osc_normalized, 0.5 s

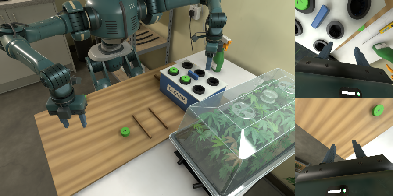R 520 -395 164, 0 0 -100, 49 87 0, 52. L 511 271 190, 5 6 -100, -60 80 2, 67. Base. Camera 1003 -400 681, -61 39 -68, 53 85 1

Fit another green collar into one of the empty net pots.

[0.000, 0.000, 0.000, 0.000, 0.000, 0.000, 0.06, -0.246, 0.122, -0.015, -0.124, 0.110, 0.520, -0.22, 0.000, 0.000, 0.000]
